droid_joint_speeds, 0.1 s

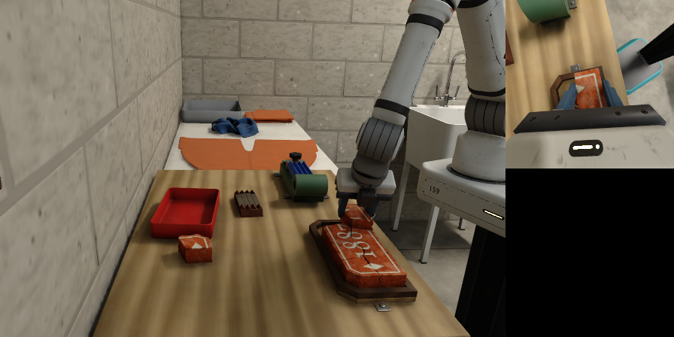R joints -8 34 123 -33 46 156, 437 -33 64, -23 -43 -87, -87 49 -1, 49. Torso joints 557. Base. Camera 1018 586 436, -44 -84 -32, -89 45 3

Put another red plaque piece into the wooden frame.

[0.00, 0.11, 0.00, -0.06, -0.09, 0.09, 0.66, 0.000, 0.000, 0.000, 0.00]
